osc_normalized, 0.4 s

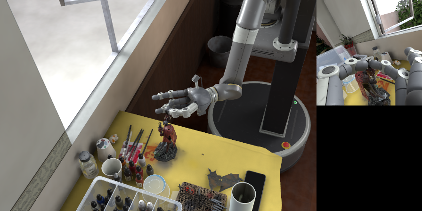R 281 659 193, 69 73 5, 67 -60 -43, 2, tips 0 -15 156, 30 95 176, 0 10 161, -30 95 176. Camera -105 1470 1253, 30 -59 -75, -92 -37 -8

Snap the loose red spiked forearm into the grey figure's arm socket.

[-0.003, 0.017, -0.009, -0.007, -0.007, 0.000, 1.00, 0.000, 0.000, 0.000, 0.000, 0.000, 0.000, 0.000, 0.000, 0.000, 0.000, 0.000, 0.000]
